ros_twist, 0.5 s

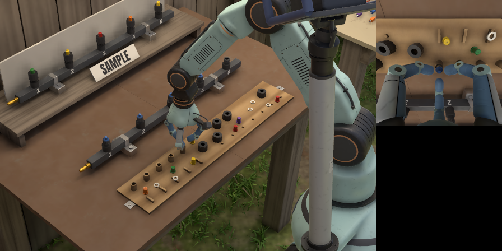R 420 107 849, 0 0 -100, 50 87 0, 24, tips 0 -20 133, 17 9 132, -17 10 132. Base. Camera -495 1148 2109, 49 -57 -65, -75 -66 2

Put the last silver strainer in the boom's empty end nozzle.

twist: {linear: {x: 0.001, y: -0.001, z: -0.020}, angular: {x: 0.00, y: 0.00, z: 0.00}}
gripper: {position: 0.022}
thumb: {thumb_x: 0.000, thumb_y: 0.005, thumb_z: 0.000}
index: {index_x: -0.003, index_y: -0.001, index_z: 0.000}
middle: {middle_x: 0.004, middle_y: -0.002, middle_z: 0.000}
cmd_vel: {linear: {x: 0.000, y: 0.000}, angular: {z: 0.000}}
